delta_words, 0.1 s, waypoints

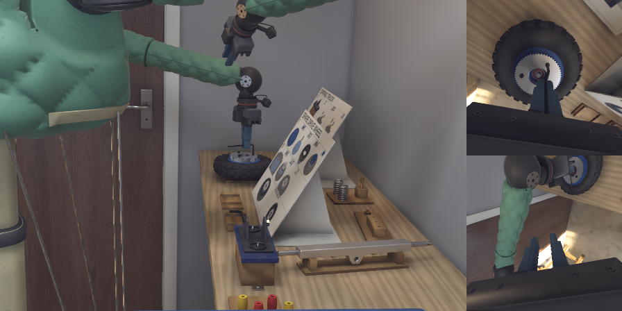R -9 182 1857, -30 71 63, 30 70 -64, 20. L 57 474 2008, 0 100 -5, 45 -4 -89, 3. Base. Camera 591, 1 25 97, 100 -3 0

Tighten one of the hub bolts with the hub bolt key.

R right 0 tipaway 0 L right 1 near 3 tipaway 1 ccw 4 close 3 B500500500
